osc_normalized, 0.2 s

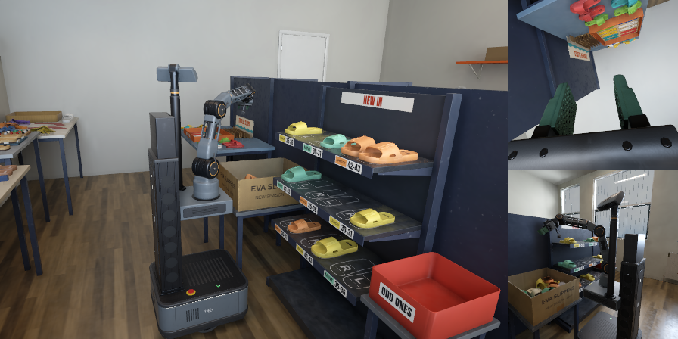R 427 388 1178, 16 82 -55, -97 23 5, 46. Base. Camera -402 -1671 1375, 39 88 -27, 92 -40 3

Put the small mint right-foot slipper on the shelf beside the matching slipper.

[0.030, 0.018, -0.142, -0.071, 0.001, -0.007, -0.77, 0.000, 0.000, 0.000]
